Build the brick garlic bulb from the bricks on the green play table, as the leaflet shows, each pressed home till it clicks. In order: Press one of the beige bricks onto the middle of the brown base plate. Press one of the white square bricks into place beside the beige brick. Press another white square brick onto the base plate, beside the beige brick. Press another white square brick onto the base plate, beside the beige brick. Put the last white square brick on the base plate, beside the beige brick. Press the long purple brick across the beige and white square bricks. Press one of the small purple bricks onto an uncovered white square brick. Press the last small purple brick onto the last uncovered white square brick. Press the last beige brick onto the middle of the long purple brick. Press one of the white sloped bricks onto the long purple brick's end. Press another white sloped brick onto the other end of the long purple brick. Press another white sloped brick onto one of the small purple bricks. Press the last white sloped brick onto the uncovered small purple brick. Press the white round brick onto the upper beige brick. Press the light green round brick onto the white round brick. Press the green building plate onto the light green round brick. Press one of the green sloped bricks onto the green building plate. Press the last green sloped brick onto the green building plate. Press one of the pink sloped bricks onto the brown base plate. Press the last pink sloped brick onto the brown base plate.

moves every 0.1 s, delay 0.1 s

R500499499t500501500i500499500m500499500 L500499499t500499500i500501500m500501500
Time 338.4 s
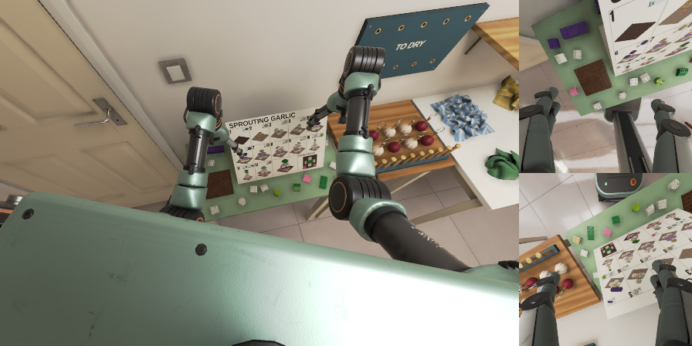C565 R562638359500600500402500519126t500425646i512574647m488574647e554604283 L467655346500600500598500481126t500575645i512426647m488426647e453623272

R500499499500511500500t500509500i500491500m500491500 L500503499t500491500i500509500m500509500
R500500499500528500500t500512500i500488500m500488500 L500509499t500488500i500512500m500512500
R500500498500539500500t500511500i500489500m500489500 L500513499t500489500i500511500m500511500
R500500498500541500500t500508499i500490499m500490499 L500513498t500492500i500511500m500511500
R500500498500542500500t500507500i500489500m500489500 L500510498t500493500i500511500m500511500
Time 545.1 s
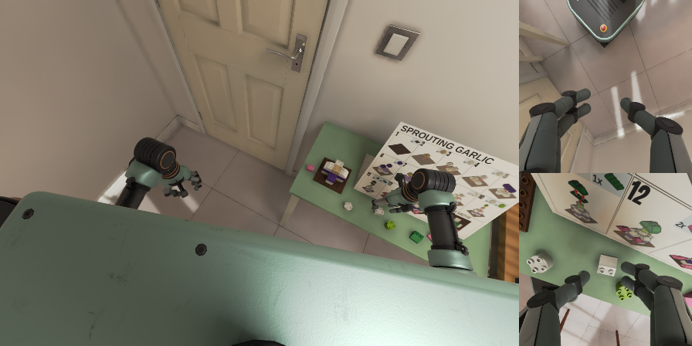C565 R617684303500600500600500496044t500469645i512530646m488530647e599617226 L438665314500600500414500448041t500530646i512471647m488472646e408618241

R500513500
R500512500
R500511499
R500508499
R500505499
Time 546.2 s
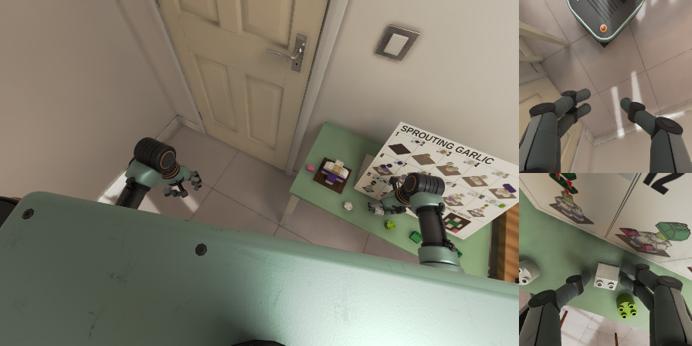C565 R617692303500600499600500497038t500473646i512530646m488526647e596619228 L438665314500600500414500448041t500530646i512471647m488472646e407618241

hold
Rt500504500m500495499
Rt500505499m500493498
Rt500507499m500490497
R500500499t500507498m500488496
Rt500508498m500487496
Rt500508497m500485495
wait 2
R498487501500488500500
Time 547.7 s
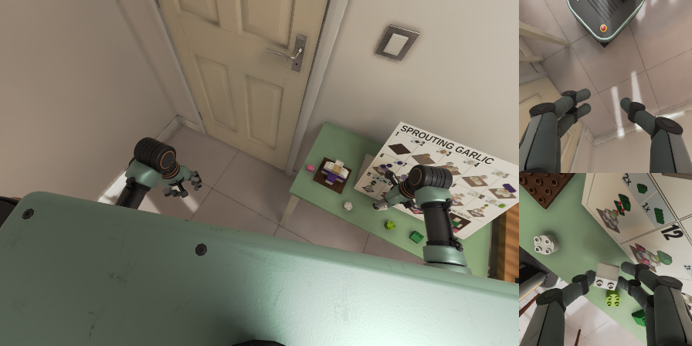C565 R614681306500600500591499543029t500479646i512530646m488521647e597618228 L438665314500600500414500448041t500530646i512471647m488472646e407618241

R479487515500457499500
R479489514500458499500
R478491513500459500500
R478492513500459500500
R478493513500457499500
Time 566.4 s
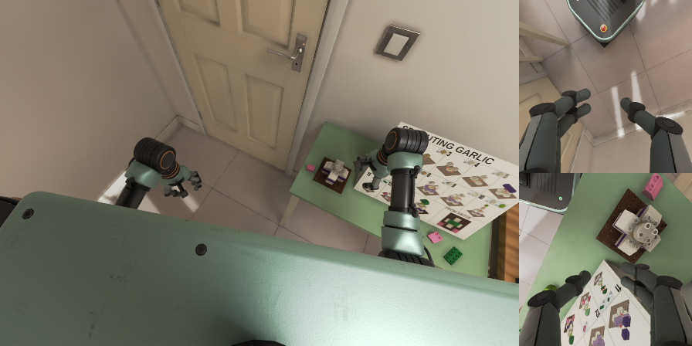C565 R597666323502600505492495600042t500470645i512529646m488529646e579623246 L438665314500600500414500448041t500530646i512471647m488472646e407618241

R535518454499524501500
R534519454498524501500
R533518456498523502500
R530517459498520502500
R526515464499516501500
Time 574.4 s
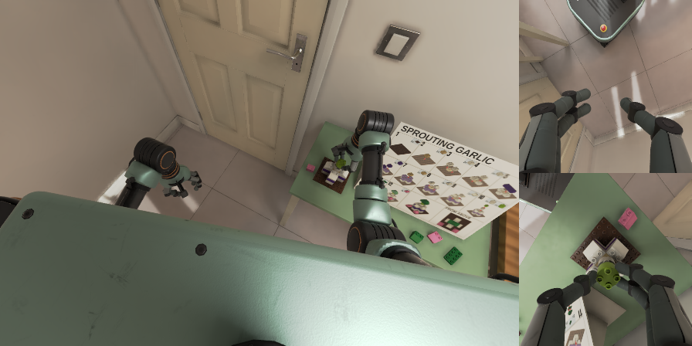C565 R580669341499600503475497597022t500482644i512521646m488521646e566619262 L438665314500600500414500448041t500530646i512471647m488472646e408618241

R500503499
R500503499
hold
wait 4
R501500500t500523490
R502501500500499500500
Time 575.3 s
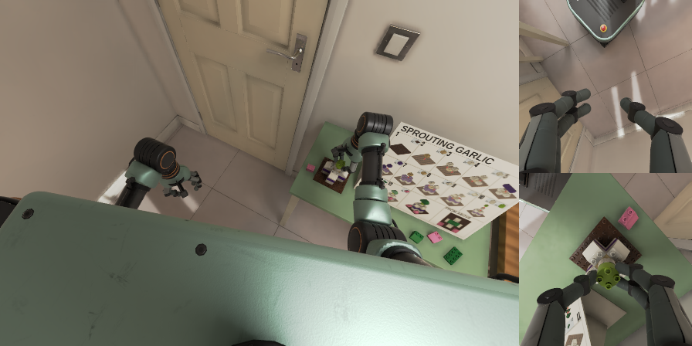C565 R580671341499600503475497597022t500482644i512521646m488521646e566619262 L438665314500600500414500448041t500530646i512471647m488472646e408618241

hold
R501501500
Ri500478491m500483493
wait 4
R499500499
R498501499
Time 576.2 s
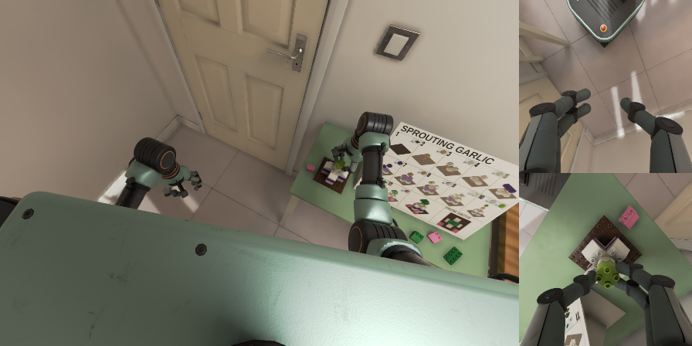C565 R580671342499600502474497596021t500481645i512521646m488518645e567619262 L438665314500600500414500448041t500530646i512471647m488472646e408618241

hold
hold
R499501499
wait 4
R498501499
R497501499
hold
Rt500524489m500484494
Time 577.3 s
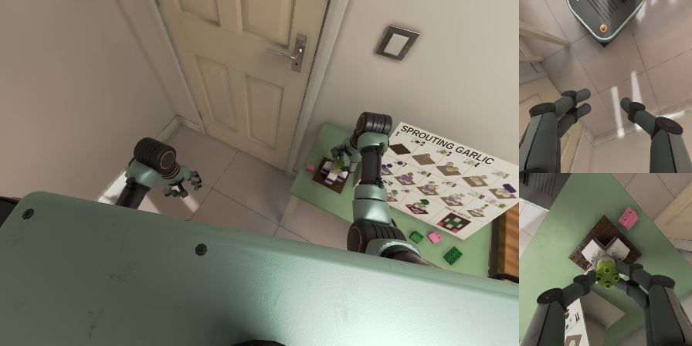C565 R580671342499600503474497596021t500481645i512521646m488518645e566619262 L438665314500600500414500448041t500530646i512471647m488472646e408618241

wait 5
R499506498
R499510498
R499512498
R499513498
R499513498t500525488i500480493m500483494
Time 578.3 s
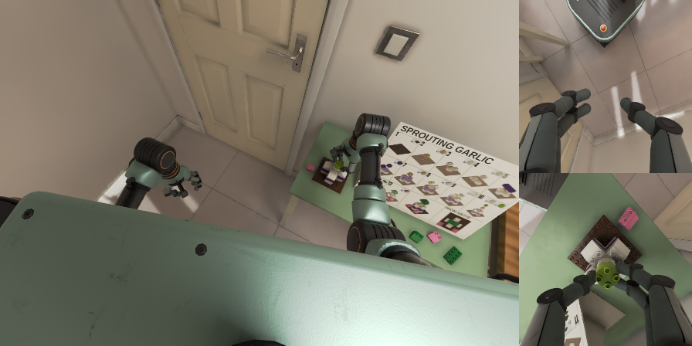C565 R580672342499600503474497596021t500481645i512521646m488518645e566619263 L438665314500600500414500448041t500530646i512471647m488472646e408618242

R499513498
hold
R499512498
R499506498
R499501498
R499501499
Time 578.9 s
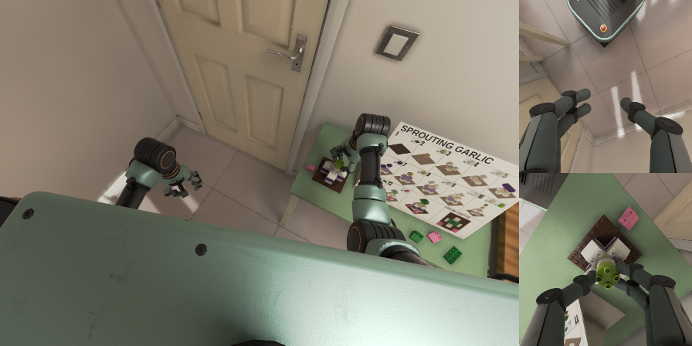C565 R580672342499600503474497596021t500481644i512521646m488518645e566619263 L438665314500600500414500448041t500530646i512471647m488472646e408618242

R499501498
R499501498
hold
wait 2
R499505498
R499509498
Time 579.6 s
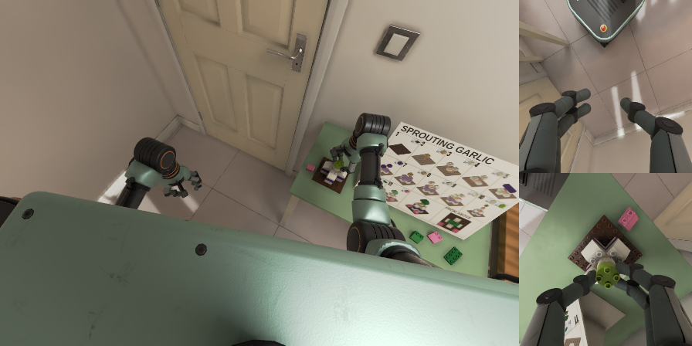C565 R579672342499600503474497596021t500481644i512522646m488518645e566619262 L438665314500600500414500448041t500530646i512471647m488472646e408618241

R499513498
R499517498
R499518498
hold
hold
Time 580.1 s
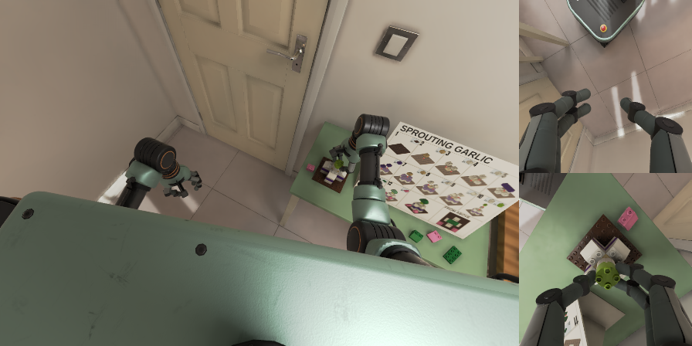C564 R580673344499600504474496596021t500481644i512521645m488518645e566619264 L438665315500600500414500448041t500530646i512471647m488472646e409618243

R500516498
R500508498
R500501498
R499500498
hold
hold
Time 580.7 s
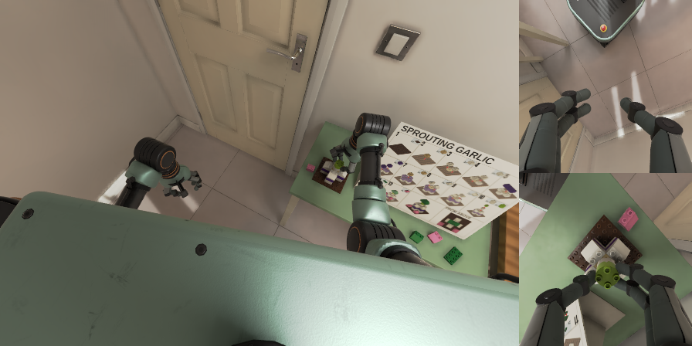C565 R579672342499600503474497596021t500481644i512521646m488518645e566619262 L438665314500600500414500448041t500530646i512471647m488472646e408618241

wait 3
Rt500513495i500489497m500491497
Rt500501500i500499500m500499500
Rt500499500i500501500m500501500
Rt500498500i500503500m500503500
Rt500497500i500504500m500504500
Rt500494500i500505500m500507500
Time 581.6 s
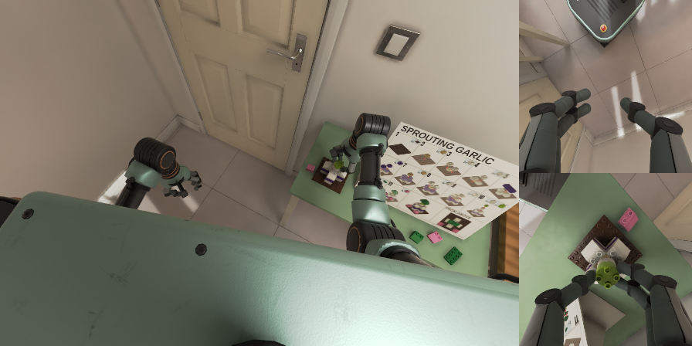C565 R579672342499600503474497596026t500479645i512524646m488520646e566619262 L438665314500600500414500448041t500530646i512471647m488472646e408618241

Rt500493500i500505500m500508500
Ri500502501m500505501
Rt500497501
Ri500499500
R501496499
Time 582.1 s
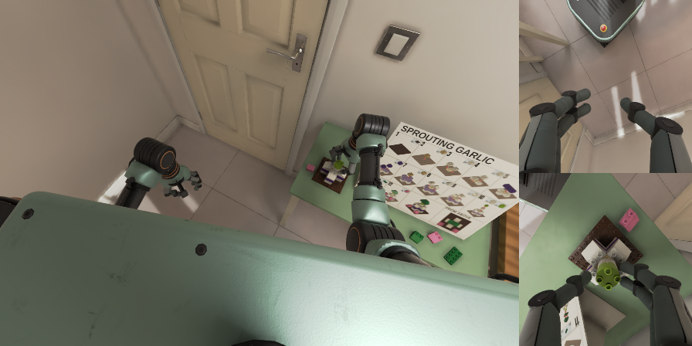C565 R579672341499600503474497596040t500471645i512529647m488528646e565619262 L438665314500600500414500448041t500530646i512471647m488472646e408618241

R501491499
R501486498
R502482497
R504484493499500500500
R508490487
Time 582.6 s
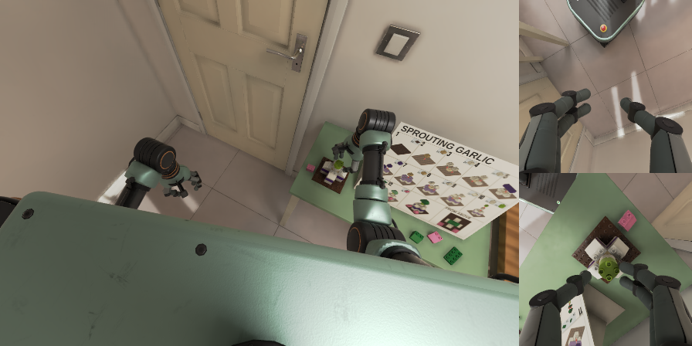C565 R580666341499600503474497596039t500471646i512528646m488528647e566619262 L438665314500600500414500448041t500530646i512471647m488472646e408618241

R509497486498501499500
R507501489
R504504494499501499500
R502507497
R500509499
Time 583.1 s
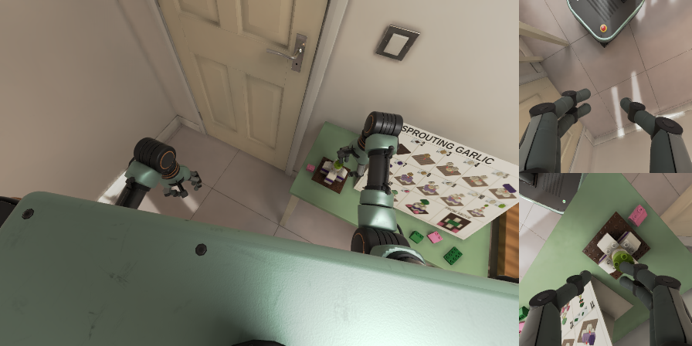C565 R583666336500600500475500597039t500471646i512528646m488528647e568621259 L438665314500600500414500448041t500530646i512471647m488472646e407618241

R500510499
R500509498
R501509497i500502502
R501509497i500503503
Ri500504503
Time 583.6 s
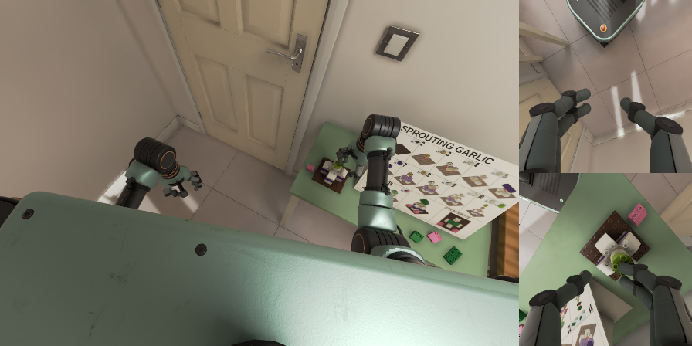C565 R583668337500600502475498597038t500471646i512525644m488528647e569621259 L438665314500600500414500448041t500530646i512471647m488472646e408618242

R501506497i500505504
R501501496i500506504
R501499496i500506504
R500500498i500506503
hold
R500501499
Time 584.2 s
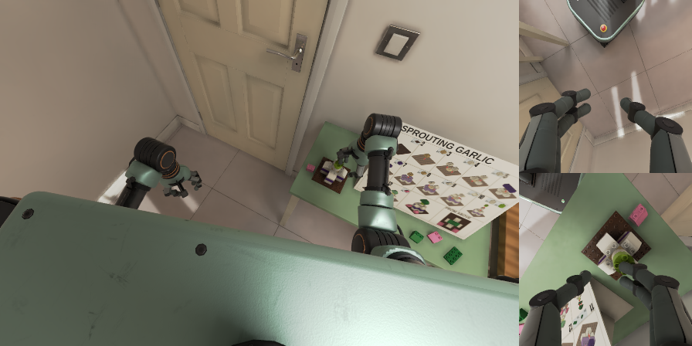C565 R583667336500600501475499597039t500471646i512527647m488528647e568621259 L438665314500600500414500448041t500530646i512471647m488472646e408618241

Ri500506502
Ri500506501
hold
R500496499
R500487499
R500478499i500500499
R500475499i500497499
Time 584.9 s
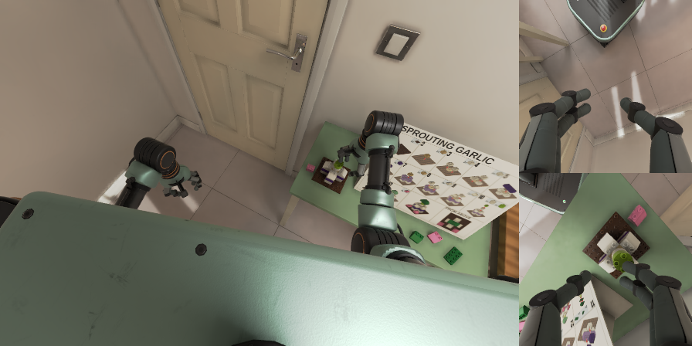C565 R583664336500600500475500597042t500471646i512532648m488528647e568620259 L438665314500600500414500448041t500530646i512471647m488472646e408618241

R500481499i500496499
Ri500497499
hold
hold
R500499499
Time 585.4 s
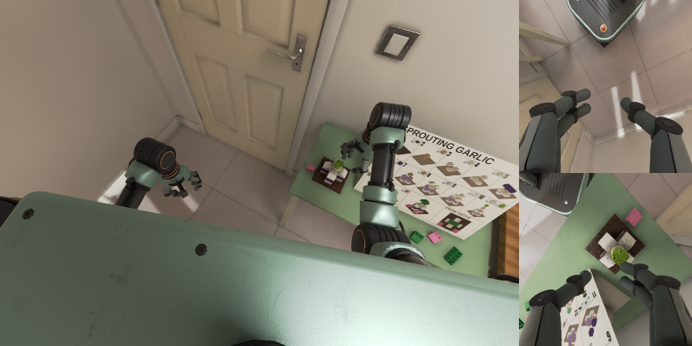C565 R583658336500600500475500597040t500471646i512528647m488528647e568620260 L438665314500600500414500448041t500530646i512471647m488472646e408618241

hold
R501499498
hold
R501499499
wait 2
Rt500499500
Rt500493502i500507502m500507502
Rt500478504i500521504m500521504
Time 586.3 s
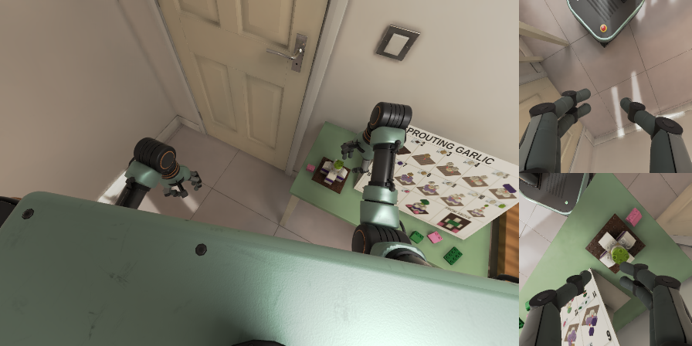C565 R583658336500600500475500597040t500471646i512528647m488528647e569620260 L438665314500600500414500448041t500530646i512471647m488472646e408618241

Rt500466502i500536502m500536502
Rt500462498i500537498m500537498
Rt500473496i500527496m500527496
Rt500484497
Rt500493498
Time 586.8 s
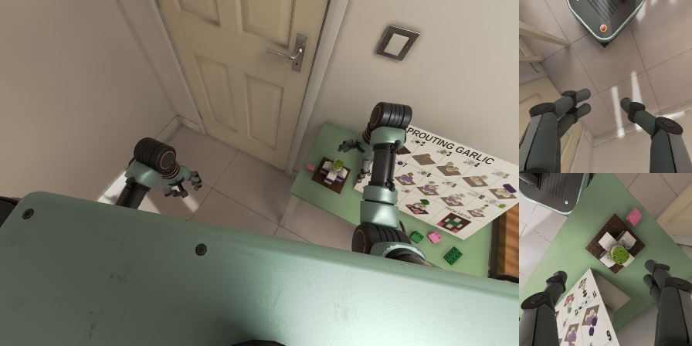C565 R583658336500600500475500597120t500430647i512568648m488568648e568620260 L438665314500600500414500448041t500530646i512471647m488472646e408618241

hold
R501500498t500505500i500496500m500496500
R506501494t500513500i500488500m500488500
R513503488500499500500
R519505483500498500500t500510499i500490499m500490499
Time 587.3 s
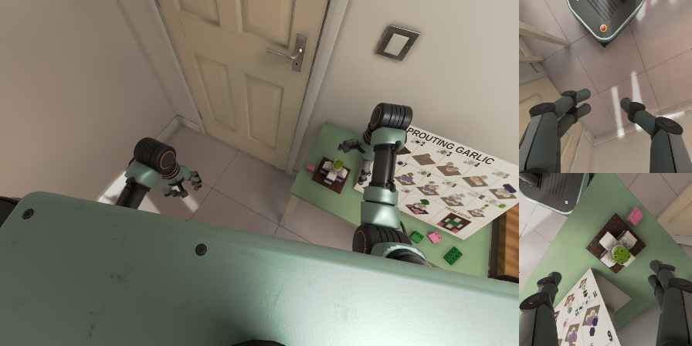C565 R584658335500600500475500597121t500430646i512568647m488568647e570620259 L438665314500600500414500448041t500530646i512471647m488472646e408618241

R524506480500498500500t500507499i500490499m500490499
R529507477500498500500t500506500i500489500m500489500
R532509474500497500500t500506500i500488500m500488500
R534510471500496500500t500507500i500487497m500487497
R535510471500496500500t500508500i500488493m500488493
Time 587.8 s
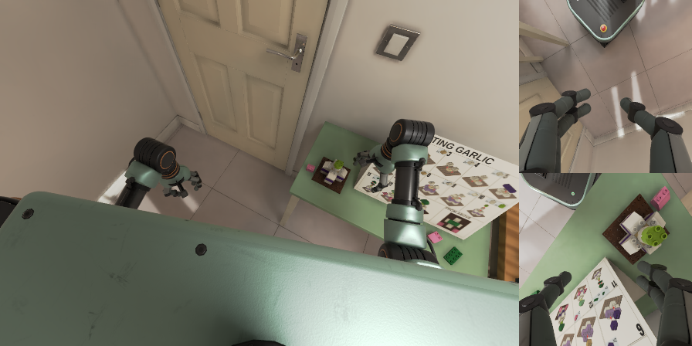C565 R597662324501600500471500596091t500443646i512551647m488551647e583621248 L438665314500600500414500448041t500530646i512471647m488472646e408618241

R536510470500496500500t500508500i500487487m500487487
R536510470500496500500t500508499i500488487m500488487
R536510470500495500500t500509495i500495493m500495493
R536510470500495500500t500509492i500497496m500497496
R535509470500495500500t500510488i500498498m500498498
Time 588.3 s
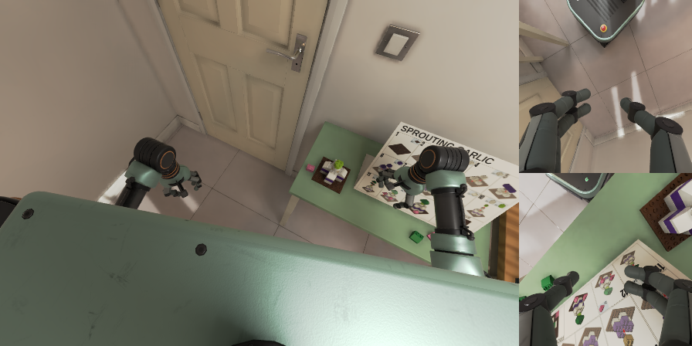C565 R616668309501600500463500593059t500455644i512531632m488531632e602616231 L438665314500600500414500448041t500530646i512471647m488472646e407618241

R535509470500496500500t500512489i500501500m500501500
R535510470500496500500t500509498i500496498m500496498
R535510470500495500500t500497502i500499500m500499500
R536510470500495500500t500499497i500498499m500498499
R535509471501496500500t500501495
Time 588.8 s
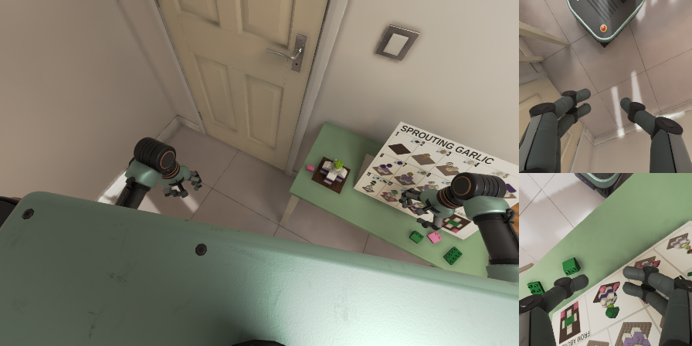C565 R635674293500600499455501589044t500468635i512529631m488529631e618602217 L438665314500600500414500448041t500530646i512471647m488472646e407618241

R535510470501496500500t500504495
R535510470500496500500t500504499i500496499m500496499
R535509470500496500500t500501499i500500501m500500501
R534509471500496500500i500501500m500501500
R532509472500497500500
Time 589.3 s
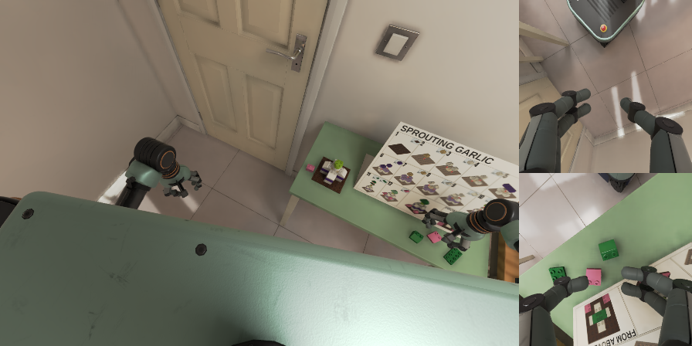C565 R654679278500600500449500586040t500470630i512527630m488527630e626590210 L438665314500600500414500448041t500530646i512471647m488472646e407618242

R530509475500497500500i500501500m500501500
R525508478
R521508481500499499500
R517508485
R512507489
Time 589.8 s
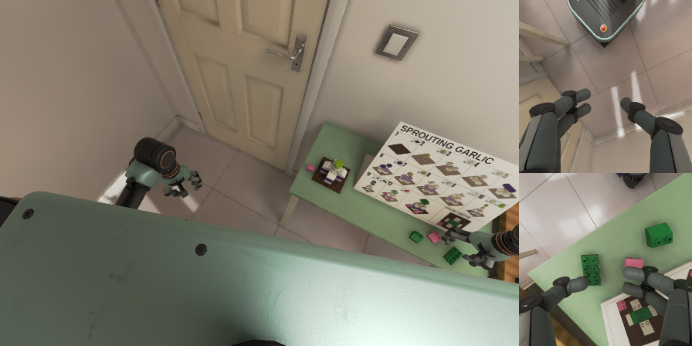C565 R670685265500600500445500583042t500470629i512529631m488529631e627587210 L438665314500600500414500448041t500530646i512471647m488472646e407618242

R506504494
hold
hold
hold
hold
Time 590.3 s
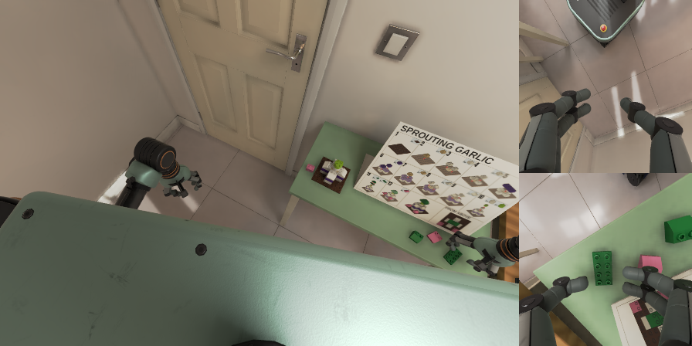C565 R673687262500600500445500583042t500470629i512529631m488529631e627589211 L438665314500600500414500448041t500530646i512471647m488472646e407618242

hold
hold
R499498500
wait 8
R501505499
R503510498
R502513498
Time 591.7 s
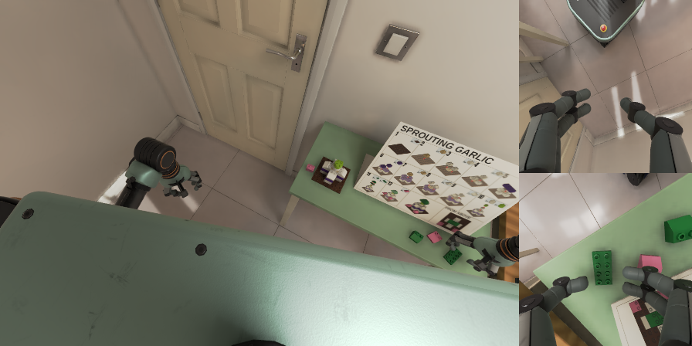C565 R674688262500600500445500583042t500470629i512529631m488529631e626590212 L438665314500600500414500448041t500530646i512471647m488472646e407618242

R501514499
R500514499
R499511499
R499508499
R499505500
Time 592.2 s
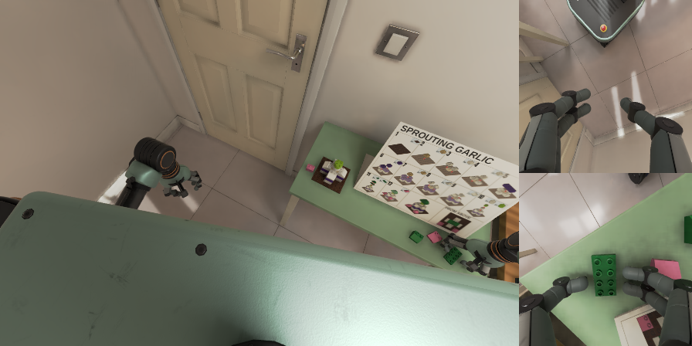C565 R674695262500600500445500583042t500470629i512529631m488529631e623596217 L438665314500600500414500448041t500530646i512471647m488472646e407618241

hold
hold
hold
Rt500506501i500495500m500495500
hold
Ri500495500m500495500
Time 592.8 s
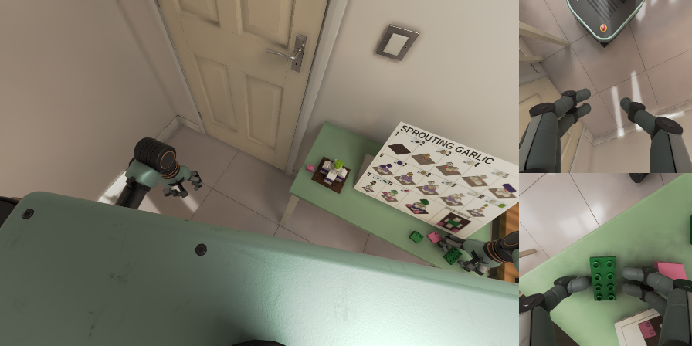C565 R674697262500600500445500583038t500472629i512527631m488527631e622597218 L438665314500600500414500448041t500530646i512471647m488472646e407618242

Rt500503500i500495500m500495500
Ri500495500m500495500
Rt500502500i500495500m500495500
Rt500503500i500495500m500495500
Rt500500498i500499499m500499499
Rt500502498i500499499m500499499
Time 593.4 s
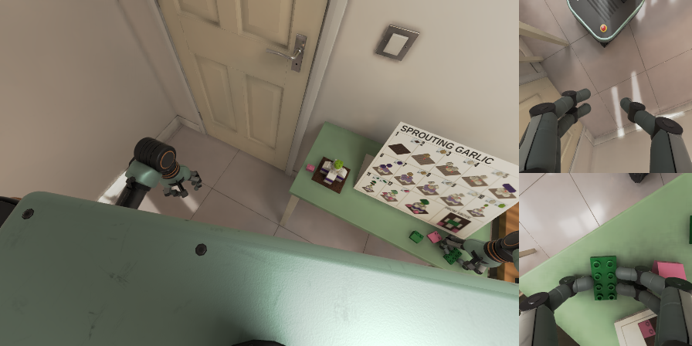C565 R674697262500600500445500583027t500476630i512520631m488520631e622597218 L438665314500600500414500448041t500530646i512471647m488472646e407618241

Rt500504498i500497499m500497499
R500497499
R500493499
R500491499i500497499m500497499
R499490500t500504499i500496499m500496499
R496485502i500495498m500495498
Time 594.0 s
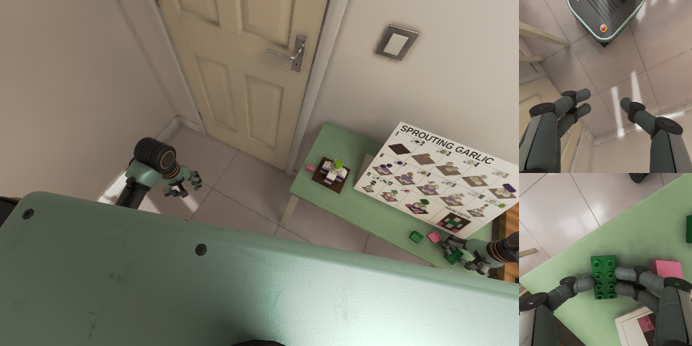C565 R675695262500600500445500583025t500477629i512520631m488520631e623596216 L438665314500600500414500448041t500530646i512471647m488472646e407618241

R492478505t500505498
R483475513500501500500t500507497i500495498m500495498
R472475523500504500500
R462477532500509500500t500508496i500494497m500494497
R456481537500513500500
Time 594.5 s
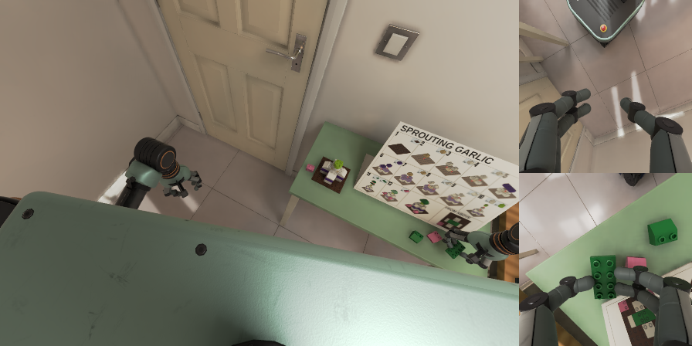C565 R668684268501600500447500585025t500477630i512519631m488519631e627589211 L438665314500600500414500448041t500530646i512471647m488472646e407618242

R452483540501516500500
R451484541501518500500t500509496i500493497m500493497
R450484541501520500500t500510495i500492497m500492497
R450484540501521500500
R449484540500522500500
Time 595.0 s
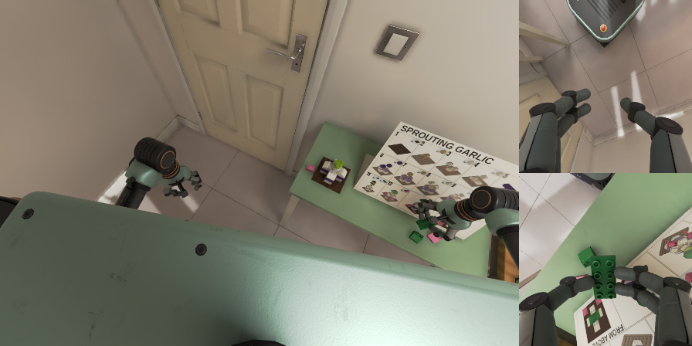C565 R643675289501600500474500597025t500477630i512519631m488519631e621598215 L438665314500600500414500448041t500530646i512471647m488472646e407618241

R450485539500522500500t500511494i500491496m500491496
R450486539500521500500
R450487539500521500500
R449487540501521501500
R449489540500520501500
